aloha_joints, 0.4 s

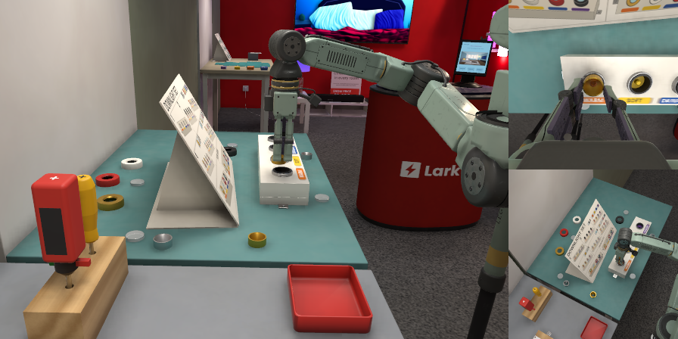R joints 91 106 -73 102 110 -102 16, 601 -278 115, 0 0 -100, 0 -100 0, 35. Torso joints 604. Base. Camera 677 686 413, -1 -94 -34, -100 0 3
[1.580, 1.856, -1.282, 1.781, 1.919, -1.784, 0.278, 0.29, 0.604, 0.000, 0.000, 0.000]

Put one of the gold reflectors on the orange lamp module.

[1.608, 1.829, -1.291, 1.829, 1.900, -1.768, 0.287, 0.24, 0.604, 0.000, 0.000, 0.000]
